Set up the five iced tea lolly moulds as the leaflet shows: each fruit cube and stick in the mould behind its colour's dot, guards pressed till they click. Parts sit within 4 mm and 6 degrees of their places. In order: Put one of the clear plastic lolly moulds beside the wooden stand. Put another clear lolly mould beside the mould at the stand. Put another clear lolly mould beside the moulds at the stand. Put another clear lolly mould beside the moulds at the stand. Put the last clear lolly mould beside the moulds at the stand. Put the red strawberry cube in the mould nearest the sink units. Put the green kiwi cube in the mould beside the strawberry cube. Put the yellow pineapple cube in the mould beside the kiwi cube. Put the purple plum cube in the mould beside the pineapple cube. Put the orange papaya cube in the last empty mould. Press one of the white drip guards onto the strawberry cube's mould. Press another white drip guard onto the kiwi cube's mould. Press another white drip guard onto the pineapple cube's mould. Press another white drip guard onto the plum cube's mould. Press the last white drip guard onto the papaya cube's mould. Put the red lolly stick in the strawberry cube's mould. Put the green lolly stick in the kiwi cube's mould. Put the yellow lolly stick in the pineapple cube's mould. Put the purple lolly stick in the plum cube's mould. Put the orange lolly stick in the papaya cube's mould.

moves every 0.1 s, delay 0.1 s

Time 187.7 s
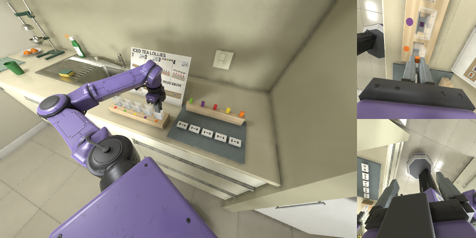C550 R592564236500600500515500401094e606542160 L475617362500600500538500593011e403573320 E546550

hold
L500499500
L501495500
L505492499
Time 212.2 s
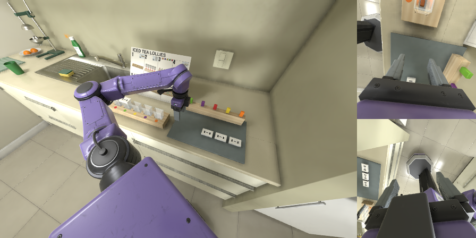C550 R592564236500600500515500401094e606541160 L506617352499600500538500593056e421573338 E546550

L568514473e563505528
L567514474
L563517476
L556519478
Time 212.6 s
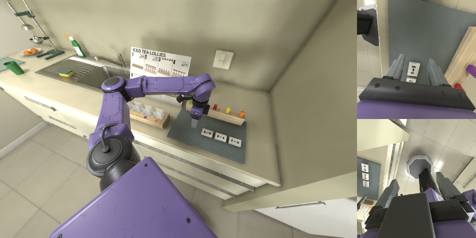C550 R592564236500600500515500401094e606541160 L527622344499600500538500593056e441573347 E546550

L542519484
L526518490
L513513495
hold
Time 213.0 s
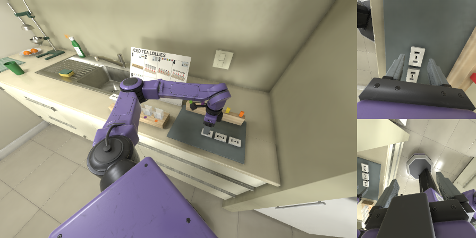C550 R592564236500600500515500401094e605541160 L539628339500600500538500593056e455576350 E546550

hold
hold
hold
L501505500
L500511500
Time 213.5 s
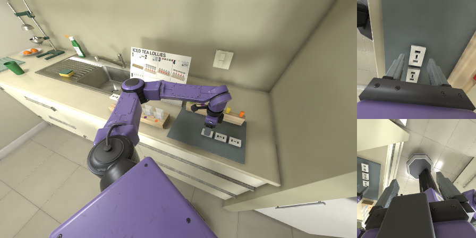C550 R592564236500600500515500401094e606542160 L540629338500600500538500593056e457577350 E546550

L500519500
L500523500
L501522500
L500517500
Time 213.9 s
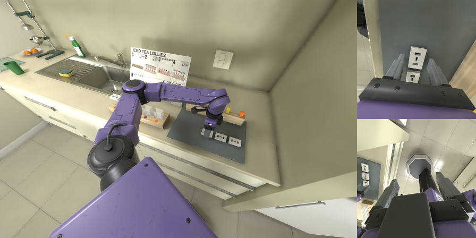C550 R592564236500600500515500401094e606542160 L540633338500600500538500593056e457578350 E546550

L500510500
hold
hold
L500500500500500500473
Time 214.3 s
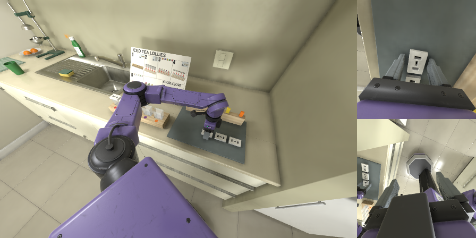C550 R592564236500600500515500401094e606542160 L540638338500600500538500593056e457580350 E546550

hold
hold
L500500500
L500499500
L500494500
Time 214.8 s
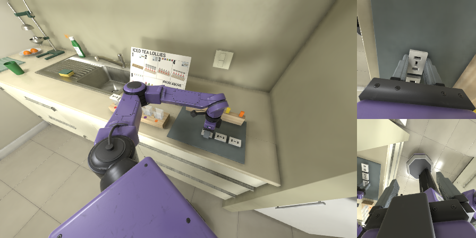C550 R592564236500600500515500401094e606542160 L540638338500600500538500593038e457580350 E546550

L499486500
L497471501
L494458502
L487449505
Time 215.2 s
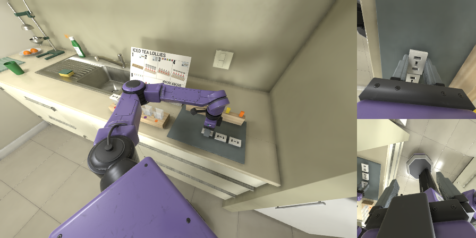C550 R592564236500600500515500401094e606542160 L540634338500600500538500593038e457579350 E546550

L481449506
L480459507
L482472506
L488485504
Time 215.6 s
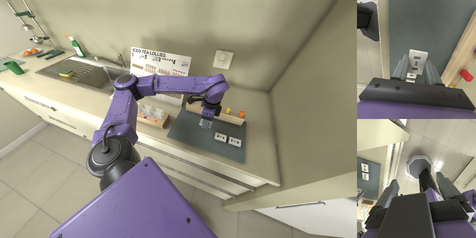C550 R592564236500600500515500401094e606542160 L535618341501600500538500593038e452572350 E546550

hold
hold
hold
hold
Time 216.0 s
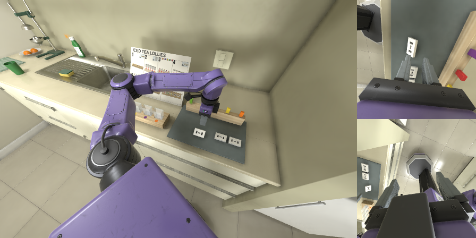C550 R592564236500600500515500401094e606542160 L533615341500600500538500593029e449571349 E546550

hold
L499505500
L498513499500500500527
L495525497
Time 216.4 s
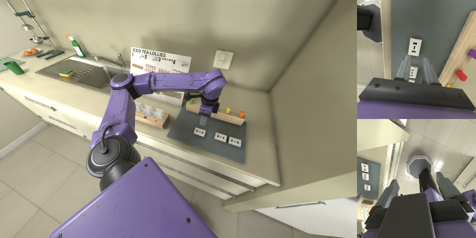C550 R592564236500600500515500401094e606542160 L532616341500600500538500593029e449571349 E546550

L493534496
L493534495
L495528496e495514498
L497517497
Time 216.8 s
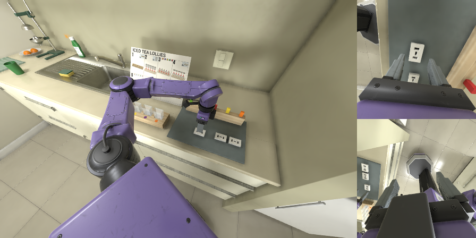C550 R592564236500600500515500401094e606542160 L531626340500600500538500593056e447574349 E546550

hold
L499503499
hold
hold
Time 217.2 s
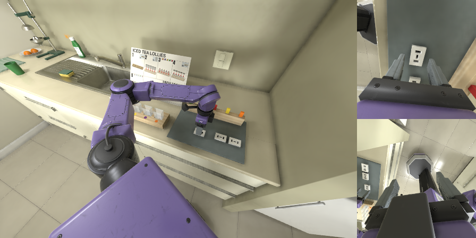C550 R592564236500600500515500401094e606542160 L530629340500600500538500593056e446577349 E546550

hold
L501505501
L501511501
L501519501
L501523501
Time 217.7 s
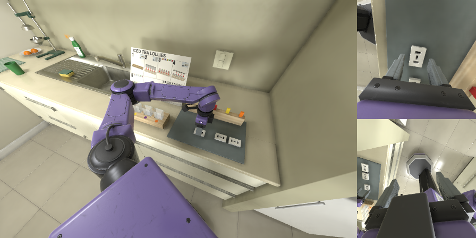C550 R592564236500600500515500401094e606542160 L530631340500600500538500593056e446577349 E546550

L500522500
L500517500
L500510500
hold
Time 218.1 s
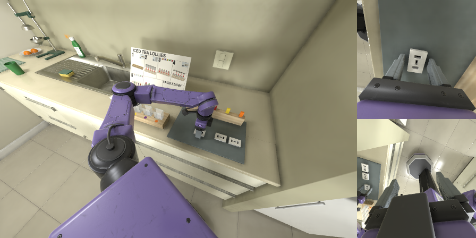C550 R592564236500600500515500401094e606542159 L530637340500600500538500593056e447580349 E546550

hold
L500501500500500500473
L500500500
hold
